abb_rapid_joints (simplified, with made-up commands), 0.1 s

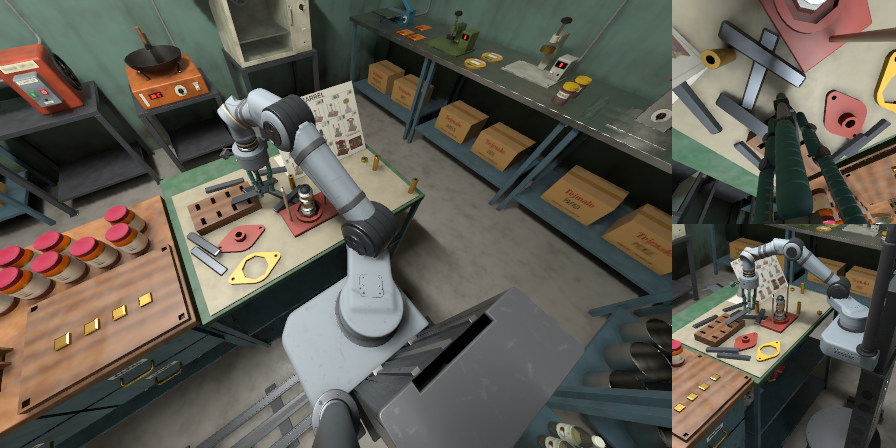R joints 36 -51 47 68 -21 75 79, 636 28 108, 1 0 -100, -100 -9 -1, 38. Torso joints 725. Base. Camera -1 129 746, 46 -31 -83, -56 -83 0
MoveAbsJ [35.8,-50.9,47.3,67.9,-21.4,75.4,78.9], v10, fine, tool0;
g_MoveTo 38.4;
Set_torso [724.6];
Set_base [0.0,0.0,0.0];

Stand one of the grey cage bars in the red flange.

MoveAbsJ [30.9,-46.7,45.6,63.7,-23.6,82.4,77.0], v300, fine, tool0;
g_MoveTo 32.7;
Set_base [0.0,-0.2,0.0];
